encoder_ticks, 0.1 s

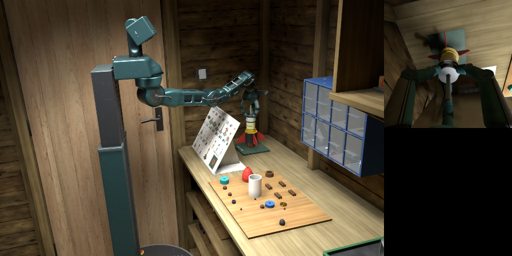R joints -27 71 41 21 -78 149, 637 335 1021, -1 1 -100, -50 -87 0, 37, tips 0 -26 152, 23 13 152, -24 14 152. Torso joints 625. Base. Camera 139 -1608 1627, 7 94 -32, 99 -9 -5
1736,2861,2514,2291,1157,3748,37,0,-26,152,23,13,152,-24,14,152,625,0,0,2048

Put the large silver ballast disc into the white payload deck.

1736,2860,2508,2292,1164,3746,22,0,-20,151,16,10,150,-17,10,150,625,0,0,2048
